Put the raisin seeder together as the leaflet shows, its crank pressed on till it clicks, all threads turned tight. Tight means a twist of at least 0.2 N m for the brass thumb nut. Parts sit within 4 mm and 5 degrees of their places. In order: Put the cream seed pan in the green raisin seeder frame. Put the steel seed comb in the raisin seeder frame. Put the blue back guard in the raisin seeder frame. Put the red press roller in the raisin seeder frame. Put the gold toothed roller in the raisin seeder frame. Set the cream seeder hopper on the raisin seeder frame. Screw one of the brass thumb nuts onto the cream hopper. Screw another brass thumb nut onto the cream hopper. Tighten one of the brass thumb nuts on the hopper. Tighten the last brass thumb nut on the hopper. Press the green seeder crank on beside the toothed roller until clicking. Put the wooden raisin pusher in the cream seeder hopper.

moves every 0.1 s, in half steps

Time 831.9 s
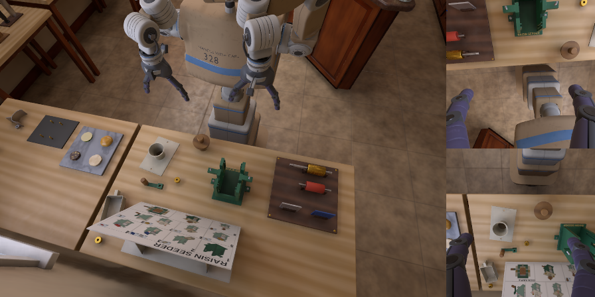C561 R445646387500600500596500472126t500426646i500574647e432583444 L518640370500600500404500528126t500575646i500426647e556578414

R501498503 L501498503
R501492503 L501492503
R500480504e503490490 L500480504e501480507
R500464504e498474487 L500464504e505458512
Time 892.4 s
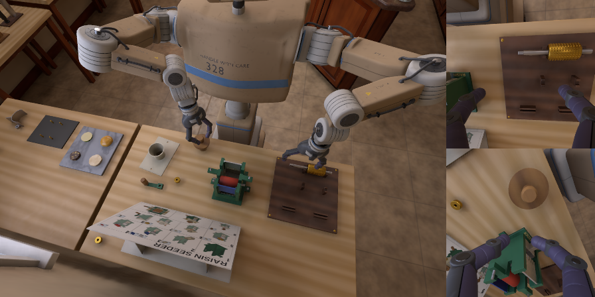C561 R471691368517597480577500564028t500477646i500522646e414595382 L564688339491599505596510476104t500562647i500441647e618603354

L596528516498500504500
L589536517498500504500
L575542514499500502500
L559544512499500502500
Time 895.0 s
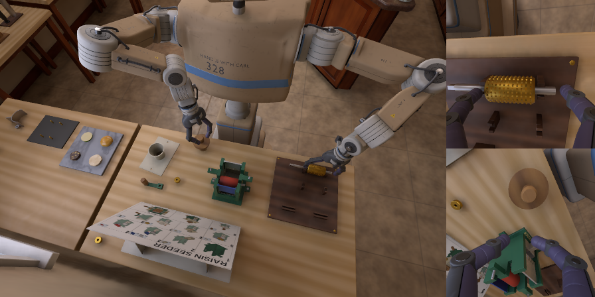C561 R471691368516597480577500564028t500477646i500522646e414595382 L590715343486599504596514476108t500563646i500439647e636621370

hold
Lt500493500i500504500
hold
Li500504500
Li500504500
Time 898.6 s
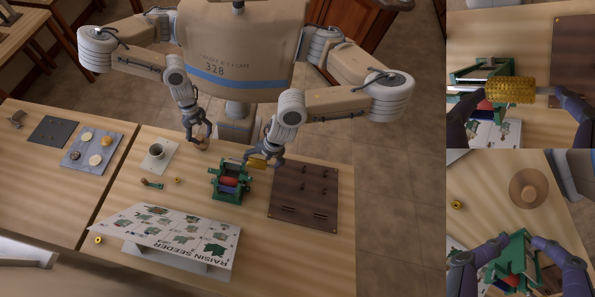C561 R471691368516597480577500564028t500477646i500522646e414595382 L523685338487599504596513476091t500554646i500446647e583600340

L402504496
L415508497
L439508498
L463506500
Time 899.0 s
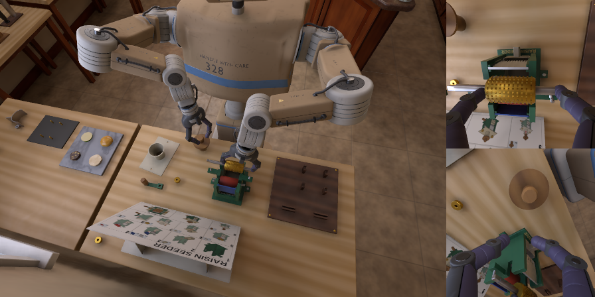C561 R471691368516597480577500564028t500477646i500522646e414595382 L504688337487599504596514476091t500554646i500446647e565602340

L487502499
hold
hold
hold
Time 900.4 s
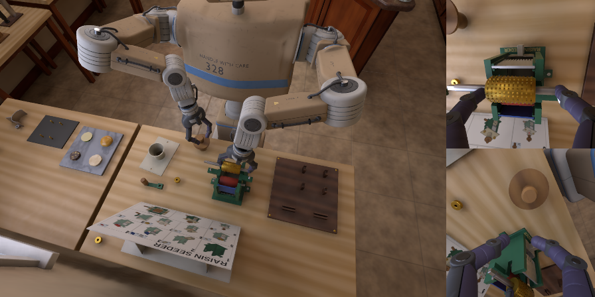C561 R471691368517597480577500564028t500477646i500522646e414595382 L503690337486599503596514476091t500554646i500446647e564604339

L498520504
L501526503
L501528503
L501528503
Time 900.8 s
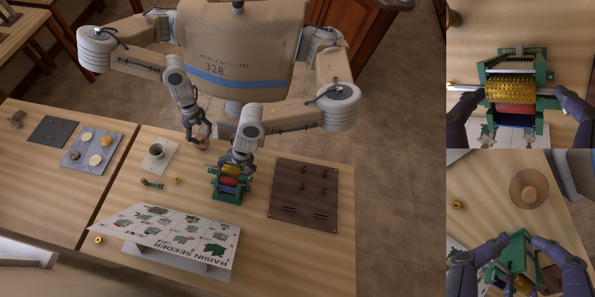C561 R471691368517597480577500564028t500477646i500522646e414595382 L503696337486599504596514476091t500554646i500446647e563608339

L501528503
L502518501
L503510504
hold
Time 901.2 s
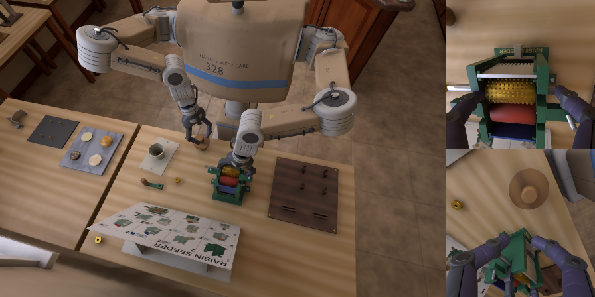C561 R471691368517597480577500564028t500477646i500522646e414595382 L502701337486599503596514476091t500554646i500446647e562611338

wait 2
L501500503t500488500i500518500
Lt500499500i500500501
Lt500502500i500498500
Lt500504500i500496500
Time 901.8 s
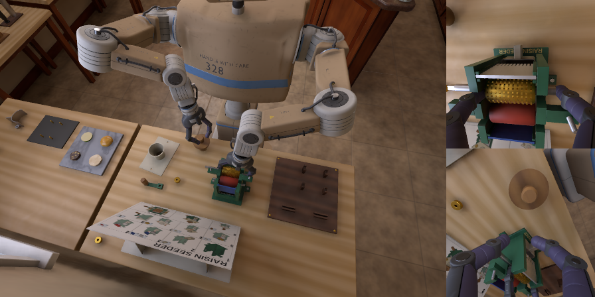C561 R471691368516597480577500564028t500477646i500522646e414595382 L503701337486599503596514476094t500555646i500444647e562611338

L501498503t500508500i500493500
Lt500508500i500492500
Lt500504500i500491499
Li500491498
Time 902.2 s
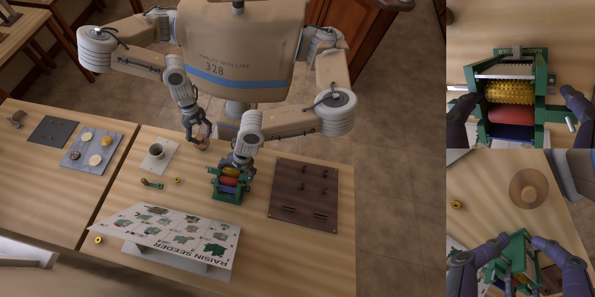C561 R471691368516597480577500564028t500477646i500522646e414595382 L503701336486599504596514476106t500563646i500441648e563611338

R494498503500496500500t500488500i500512500 L498494504t500498500i500491498
R485502503501490498500t500476500i500524500 L498486504t500499500i500491498
R467506502503480499500t500477500i500523500 L497472505i500491498
R444510501504466497500i500516500 L498460504i500493498
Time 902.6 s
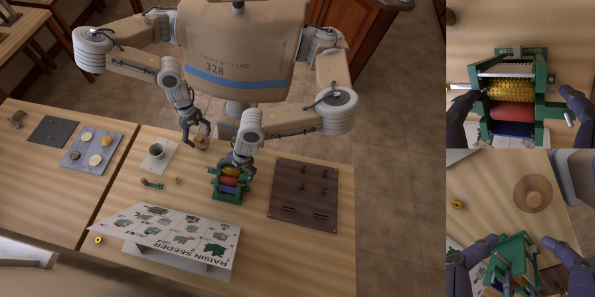C561 R468692368518597483571499570065t500458647i500540647e408597384 L503699337486599503596514476111t500562646i500435647e563610338

R428512502503454495500 L504450502498502499500i500497498
R415518501504446493500 L508444498498508499500i500505500e510460508
R410520501502442492500 L521450495499518502500t500488500i500514501e519464506
R409522500501438489500 L538460489496528503500t500489500i500515501e537472502
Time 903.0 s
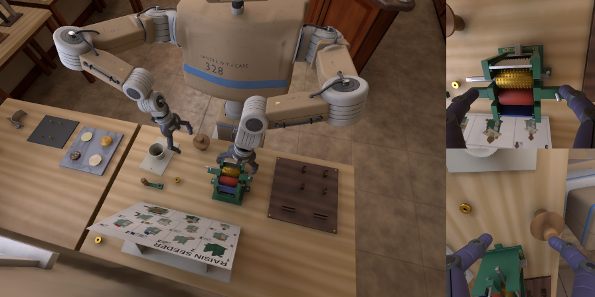C561 R450696368528596494540494592077t500453646i500547647e388604396 L505688336486599503594514469107t500560646i500437646e566602340

R411524499500440488500 L553472483495540504500t500492500i500514501e552478501
R411526499498440487500 L567482478495552504500t500497500i500513500
R413526500497440485500 L573490476493558505500t500498500i500513500
R411530499495440484500e492534502 L576492474490560506500t500497500i500512500
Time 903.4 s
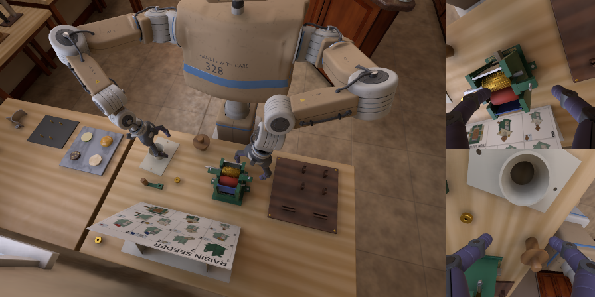C561 R430702367538592509495492600077t500453646i500547647e381609404 L518684331484599504576515437081t500551646i500453646e580598340

R420532499494446483500e498546492 L576494474490560506500t500494500i500512500
R431532501495452484500e511544476 L576494474491560504500t500492500i500512500
R447526501496462486500e520530468 L575496475491560504500t500491500i500512500
R463518500496472491500e519518469 L576496474490562506500t500492500i500510500
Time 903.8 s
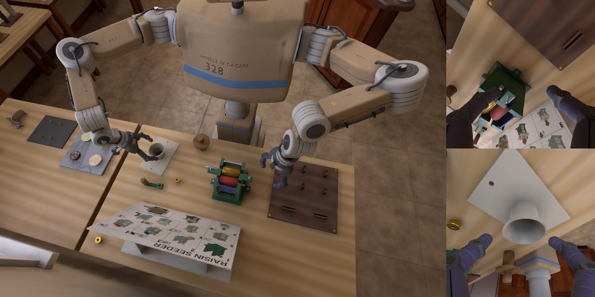C561 R415709367544587521461498592077t500453646i500547647e381617401 L534683326482598504541512409059t500543646i500467646e595597344

R482508499496486495500e514510483 L574496477490560506500t500489500i500505500
R495502502498494499500e507508488 L574496477488558505500t500488500i500504500
L573496476488556505500t500495500i500501500
L562496479490550506500t500496499i500511498
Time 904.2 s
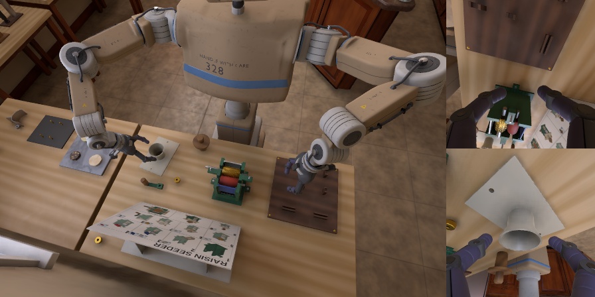C561 R412710367545586523454500589077t500453646i500547647e383619399 L549683320479598505498505400041t500531646i500473646e606597348

L548496483491542504500t500496500i500501500
L533498491495528502500t500491498i500510497e512510502
L518498496497516501500t500497500i500496501e505512498
hold
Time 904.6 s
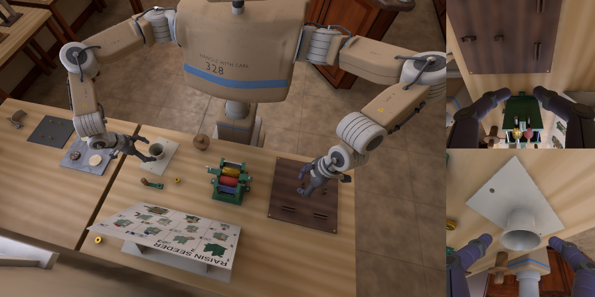C561 R412710367545586523454500589077t500453646i500547647e383619399 L557683318478597506475501403028t500525645i500480645e611599350

hold
hold
L499496502
hold
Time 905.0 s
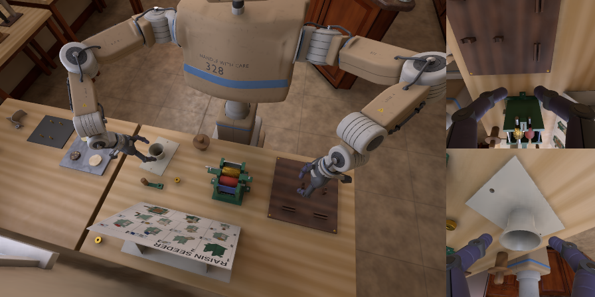C561 R412710367545586523454500589077t500453646i500547647e383619399 L557683317478597506475500403036t500526646i500474647e611599350

R503498504
R503504506
R507514508t500505500i500495500
R513526509t500507500i500489500
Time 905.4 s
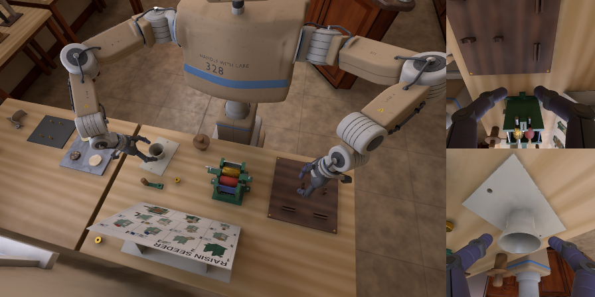C561 R413713368545586523454500589073t500455646i500545647e383620399 L557683317478597506475500403036t500526646i500474647e611599350

R518536512t500504500i500496500
R518538512t500509499i500486499
R515534510t500499500i500502500
R512524507
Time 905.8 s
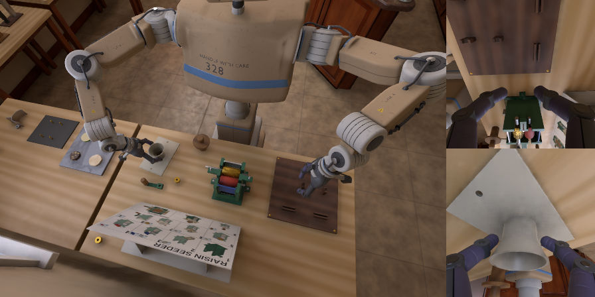C561 R417721370545586523454500589059t500460646i500537646e383625399 L557683317478597506475500403036t500526646i500474647e611599350

R506514506
R503504504
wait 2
Rt500505500i500495500
hold
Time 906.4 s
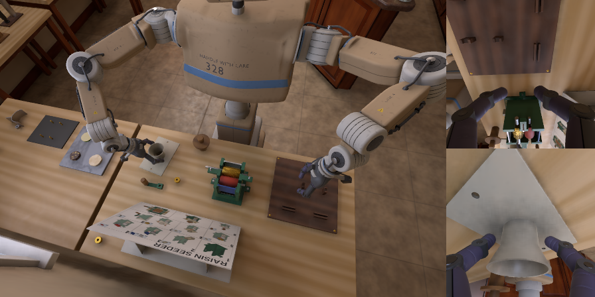C561 R417722370545586523454500589066t500458646i500541647e383626399 L557683317478597506475500403036t500526646i500474647e611599350

R501498503t500505500i500495500
Rt500505500i500495500
Rt500505500i500495500
Rt500505500i500495500
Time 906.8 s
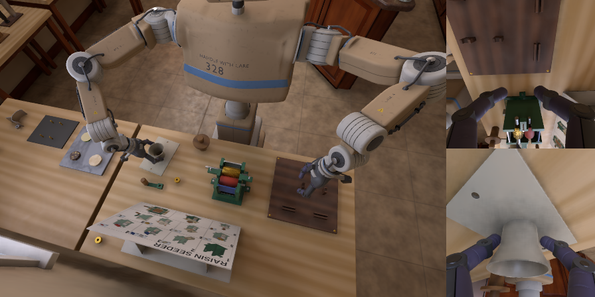C561 R417723370545586523454500589052t500466646i500534647e383626399 L557683317478597506475500403036t500526646i500474647e611599350

Rt500505500i500495500
Rt500506500i500495500
Rt500500499i500495500
Rt500505499i500493499
Rt500516495i500477493
Rt500527491i500465486
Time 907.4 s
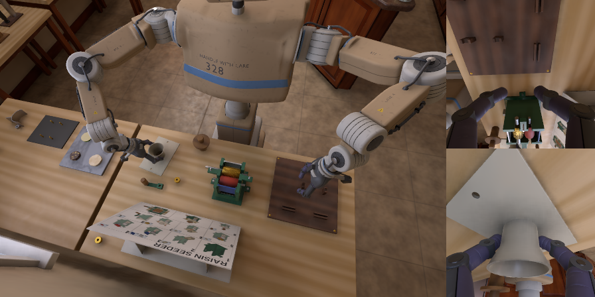C561 R417723370545586523454500589044t500469646i500529646e383626399 L557683317478597506475500403036t500526646i500474647e611599350

Rt500529490i500461483
Rt500529490i500461483
hold
hold
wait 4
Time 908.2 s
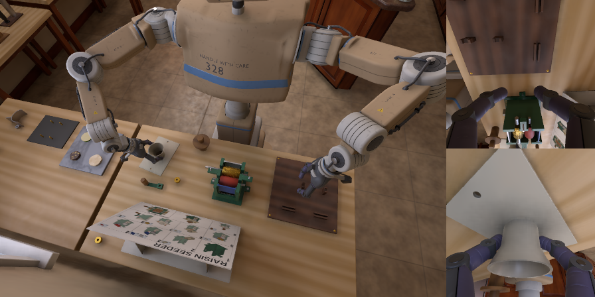C561 R417723370545586523454500589042t500470646i500529646e383626399 L557683317478597506475500403036t500526646i500474647e611599350

R501488503
R501478503499500502500
R502458501499506502500
R504438500500512504500
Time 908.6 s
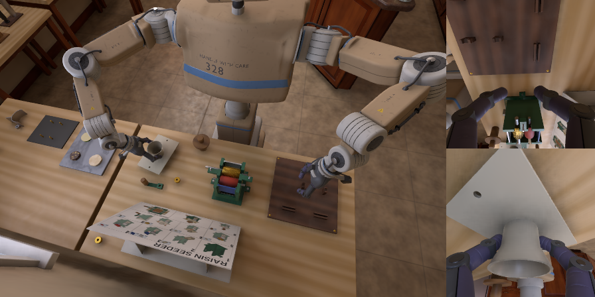C561 R417717370544587521457500590042t500470646i500529646e382624401 L557683317478597506475501403036t500526646i500474647e611599350

R514418496499520506500
R524408493499528506500
R540404486501536507500
R555410480501540507500
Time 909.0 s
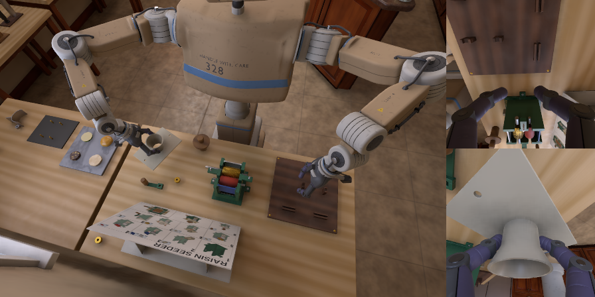C561 R424698367543590510479499598042t500470646i500529646e377615408 L557683318478597506475501403036t500526646i500474647e611599350

R568420471499542506500
R577432467500540504500e515470481
R587440463501542503500
R590448461499542502500
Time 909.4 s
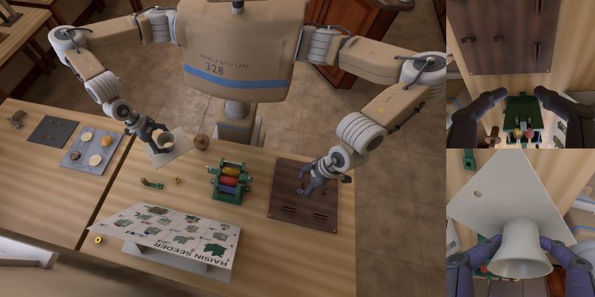C561 R441684359540592497510499600042t500470646i500529646e379609405 L557683317478597506475501403036t500526646i500474647e611599350

R593460460497542501500
R593468460497542501500
R597474457496542498500
R598478458497542496500
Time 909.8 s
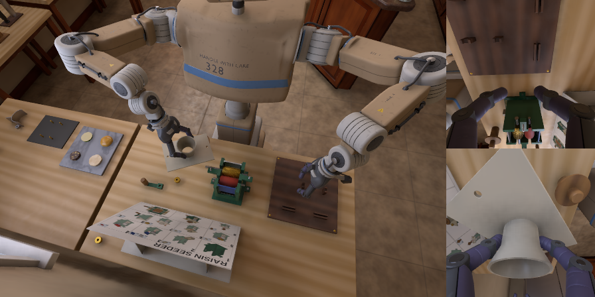C561 R462679349537591483540501592042t500470646i500529646e390606393 L557683317478597506475501403036t500526646i500474647e611599350

R596486459496542495500e577492440
R597492457494542494500e584490443
R596500459495542493500
R592508462495540493500
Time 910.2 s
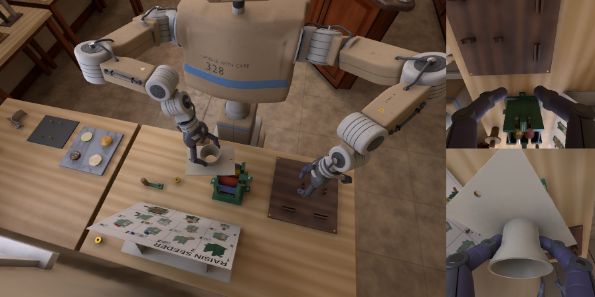C561 R484678340533589469566501575042t500470646i500529646e409605381 L558683317478597506475500403036t500526646i500474647e611599350

R583518466495538493500
R567524470495532493500
R540522481494524494500
R521516491496516495500
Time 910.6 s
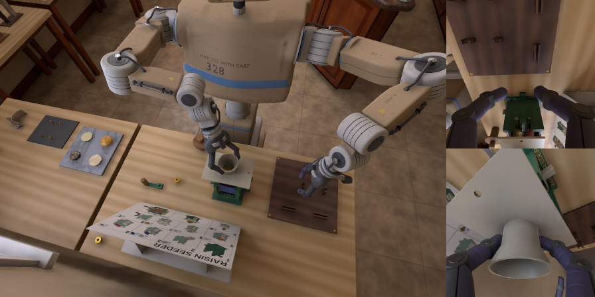C561 R497683334529587460580500559042t500470646i500529646e425609375 L558683317478597506475500403036t500526646i500474647e611599350

R506508497
hold
hold
hold
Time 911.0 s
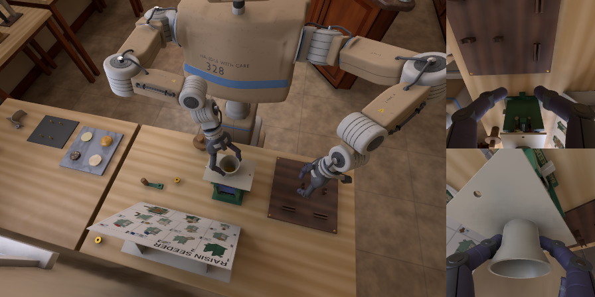C561 R498684333529587459581500558042t500470646i500529646e427611374 L558683317478597506475500403036t500526646i500474647e611599350

hold
hold
R495496504
hold
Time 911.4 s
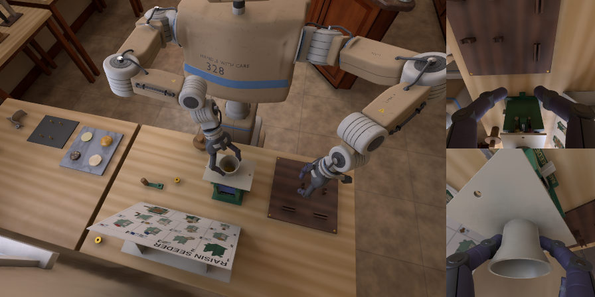C561 R497685334529587459581500558042t500470646i500529646e426611374 L558683317478597506475500403036t500526646i500474647e611599350

hold
R498496504t500527490i500460482
hold
hold
R499500502502500501500
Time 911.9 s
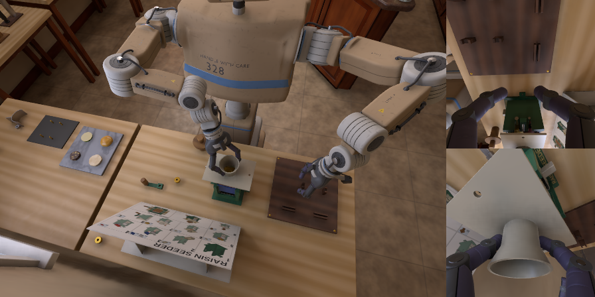C561 R497685334529587459581500558042t500470646i500529646e426611374 L558683317478597506475500403036t500526646i500474647e611599350

R500502500502498501500
R500508500502496501500
R497512501502498501500
R497516501
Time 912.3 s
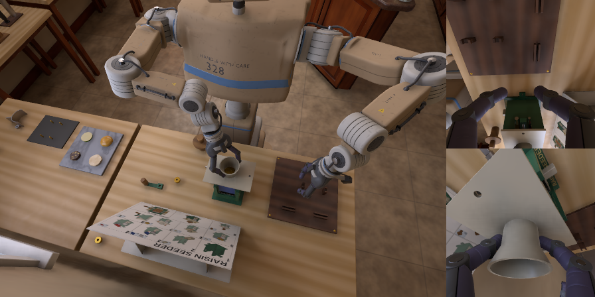C561 R498687333529588461580500560042t500470646i500529646e427612374 L558683317478597506475500403036t500526646i500474647e611599350

R498518504
R500514504
R500510504
hold
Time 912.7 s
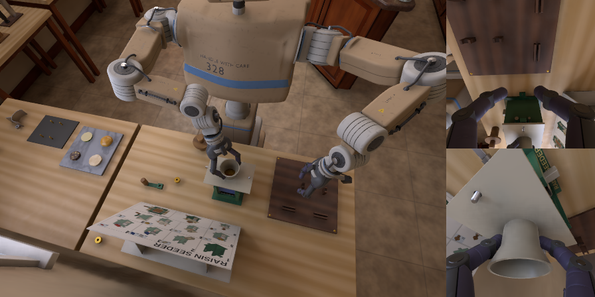C561 R498691333529588461580500559042t500470646i500529646e427615374 L558683317478597506475500403036t500526646i500474647e611599350

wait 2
R498498504t500521493i500469488
Rt500507499i500489498
Rt500499500i500501500
Rt500497500i500503500
Rt500495500i500505500
Rt500489500i500511500
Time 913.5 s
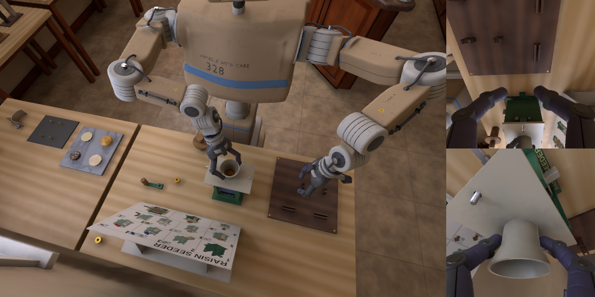C561 R498691333529588461580500559049t500467646i500533647e427615374 L558683317478597506475500403036t500526646i500474647e611599350

Rt500491500
Rt500494500i500506500
hold
hold
R498496504t500494500i500506500
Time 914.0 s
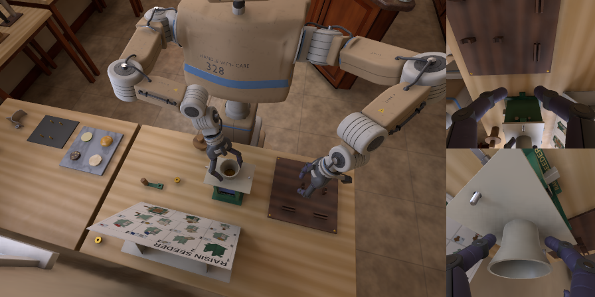C561 R498691333529588461580500559066t500458646i500541647e427615374 L558683317478597506475500403036t500526646i500474647e611599350

R497490505
R493480508
R491466513
R486454517
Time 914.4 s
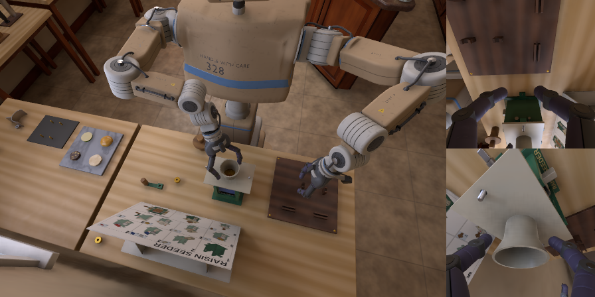C561 R496686334529587461580500559077t500453646i500547647e426613374 L558683317478597506475501403036t500526646i500474647e611599350

R477446521502500501500
R467446523502502501500t500507500i500494500e473458515
R447454521504504502500t500513500i500488500
R427464521504508502500i500488500
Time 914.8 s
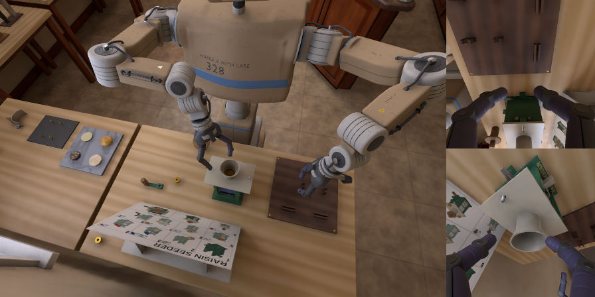C561 R487676338527588462582500558062t500461646i500540647e419604378 L558683317478597506475500403036t500526646i500474647e611599350

R410480519506510501500t500512500i500488500
R397494516506512501500t500510500i500488500
R394504519505512503500t500507499i500490498
R393510521505512503500t500504500i500496500
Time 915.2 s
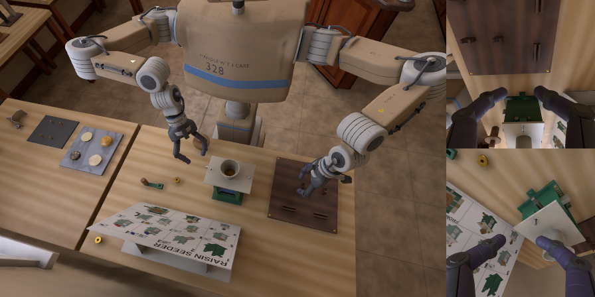C561 R465676341523590463586499550038t500472646i500527646e402604385 L557683317478597506475501403036t500526646i500474647e611599350

R394516519505512503500t500507499i500490498e432510549
R396522518505514503500t500515496i500479494
R399530517505514503500t500504499i500494499
R399538517505512503500t500495501i500506502
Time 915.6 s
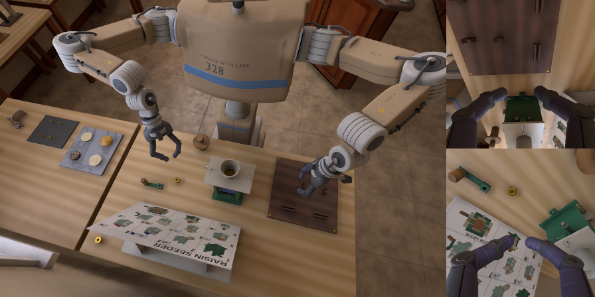C561 R442682344518592464591498541017t500482644i500515643e387608396 L558683317478597506475500403036t500526646i500474647e611599350

R406546517505512503500t500490503
R413556516504512505500
R426568514504514505500
R439576512503514504500
